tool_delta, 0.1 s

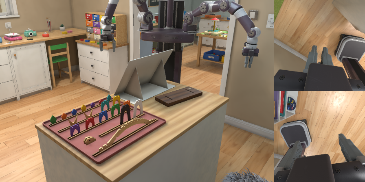R -230 453 1912, 0 100 0, -97 0 23, 94. L 758 495 1621, 0 100 0, -97 -1 23, 14. Base. Camera 650, 0 39 92, 100 0 0

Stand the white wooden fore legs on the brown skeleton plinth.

R500499500 L499499500 B509444462
